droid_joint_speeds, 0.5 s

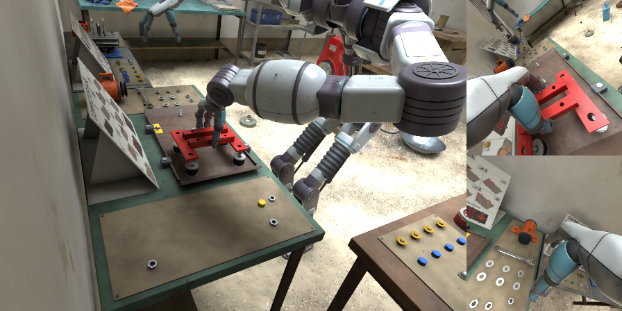R joints 65 86 -35 122 63 -67 47, 627 -466 258, 0 0 -100, 99 -15 0, 119, tips 21 -14 152, 30 130 154, 6 130 155. L joints 108 51 -99 110 103 -46 -42, 622 93 95, 3 0 -100, 0 100 0, 70, tips 21 -14 153, 34 -104 155, 9 -104 154. Torso joints 452. Base. Camera 979 856 608, -42 -70 -57, -89 44 12

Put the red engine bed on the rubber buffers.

[0.00, 0.00, 0.00, 0.00, 0.00, 0.00, 0.00, 0.00, 0.000, 0.000, 0.000, 0.000, 0.000, 0.000, 0.000, 0.000, 0.000, 0.00, 0.01, -0.04, 0.02, -0.02, 0.03, 0.01, 0.54, 0.000, 0.000, 0.000, 0.000, 0.000, 0.000, 0.000, 0.000, 0.000, 0.000, 0.000, 0.000, 0.000]
